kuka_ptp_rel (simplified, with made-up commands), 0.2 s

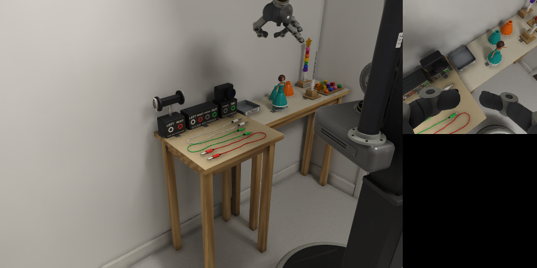R joints -19 -1 0 116 -42 43 136, 600 95 430, 57 -13 -81, -30 -95 -6, 24, tips 0 -25 158, 30 125 157, 0 23 160, -30 125 157. Torso joints 790. Camera -629 768 703, 85 -24 -47, -29 -96 -4

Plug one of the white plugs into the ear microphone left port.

PTP_REL {A1 -3.47, A2 3.88, A3 -2.63, A4 -1.15, A5 1.35, A6 0.34, A7 1.82}
GRIP(23.7)
